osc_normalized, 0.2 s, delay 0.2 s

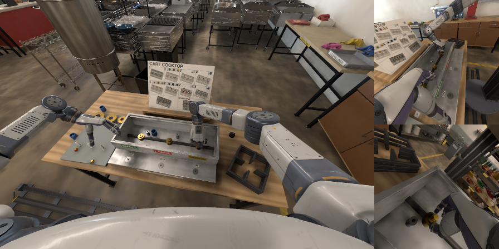R 500 -73 862, 0 1 -100, -100 -2 -1, 14, tips 14 26 125, 15 67 125, 6 43 74, -10 40 65, -21 39 59. L 442 391 1012, -44 -23 -87, -47 88 0, 96, tips 15 12 123, 21 -106 124, 4 -106 125, -13 -107 122, -28 -104 102. Base. Head 0 52. Camera 125 0 1525, 62 0 -79, 0 -100 0

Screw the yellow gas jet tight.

[-0.003, 0.000, -0.004, 0.005, 0.003, 0.262, 0.90, -0.005, 0.006, 0.000, 0.000, 0.000, 0.000, 0.000, 0.000, 0.000, 0.000, 0.000, 0.000, 0.000, 0.000, 0.000, 0.000, 0.000, 0.000, 0.000, 0.000, 0.000, -1.00, 0.000, 0.000, 0.000, 0.000, 0.000, 0.000, 0.000, 0.000, 0.000, 0.000, 0.000, 0.000, 0.000, 0.000, 0.000, 0.000, 0.000, 0.000, 0.000, 0.000]
